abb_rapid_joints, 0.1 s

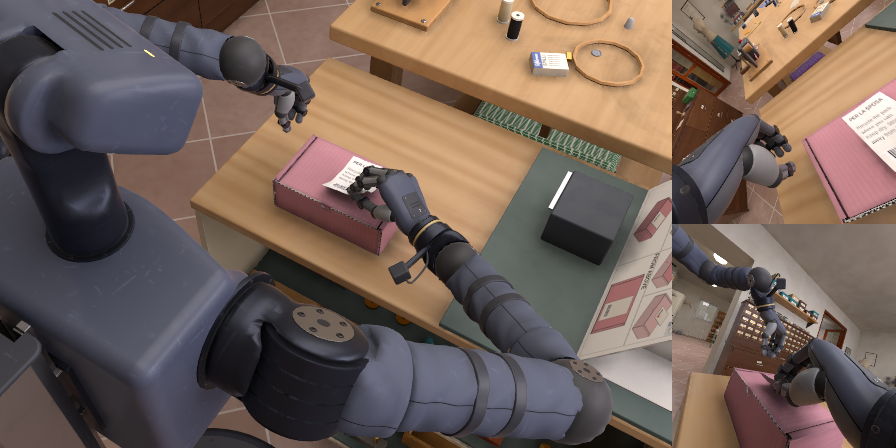R joints 53 50 -87 95 24 31 51, 507 -46 905, 15 83 -54, 41 45 79, 0, tips 16 40 124, 22 52 125, 5 53 124, -13 51 122, -28 50 109. L joints 86 40 -95 107 48 -71 76, 574 128 929, 0 0 -100, -100 0 0, 14, tips 15 -32 124, 21 -62 125, 4 -62 125, -12 -62 122, -27 -65 109. Torso joints 685. Base. Camera -187 -395 1800, 54 30 -78, 52 -86 3
T_ROB_R: MoveAbsJ [52.9,49.8,-86.6,95.2,24.4,30.6,51.2], vmax, fine, tool0;
T_ROB_R: g_MoveTo 0.0;
T_ROB_R: Set_thumb [15.5,39.9,123.9];
T_ROB_R: Set_index [21.5,51.9,124.9];
T_ROB_R: Set_middle [4.6,52.6,123.8];
T_ROB_R: Set_ring [-12.7,50.6,121.8];
T_ROB_R: Set_little [-27.9,49.8,109.4];
T_ROB_L: MoveAbsJ [85.5,39.7,-95.3,107.1,48.4,-71.4,76.2], vmax, fine, tool0;
T_ROB_L: g_MoveTo 14.4;
T_ROB_L: Set_thumb [14.6,-32.3,124.4];
T_ROB_L: Set_index [20.8,-61.9,125.4];
T_ROB_L: Set_middle [3.7,-61.5,125.2];
T_ROB_L: Set_ring [-12.4,-62.1,121.7];
T_ROB_L: Set_little [-27.5,-64.5,109.3];
Set_torso [684.9];
Set_base [0.0,0.0,0.0];

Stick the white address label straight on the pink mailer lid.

T_ROB_R: MoveAbsJ [52.9,49.9,-86.6,95.0,24.4,30.9,51.3], vmax, fine, tool0;
T_ROB_R: Set_thumb [18.5,61.4,113.9];
T_ROB_R: Set_index [20.0,38.4,118.9];
T_ROB_R: Set_middle [4.6,47.6,121.8];
T_ROB_R: Set_ring [-12.2,47.6,120.8];
T_ROB_R: Set_little [-27.8,50.2,109.4];
T_ROB_L: MoveAbsJ [84.9,34.9,-94.8,105.1,47.8,-73.5,78.2], vmax, fine, tool0;
T_ROB_L: g_MoveTo 14.7;
T_ROB_L: Set_thumb [14.7,-32.1,124.5];
T_ROB_L: Set_index [20.6,-62.0,125.2];
T_ROB_L: Set_middle [3.7,-61.7,125.3];
T_ROB_L: Set_ring [-12.5,-62.0,121.7];
T_ROB_L: Set_little [-27.5,-63.9,109.3];
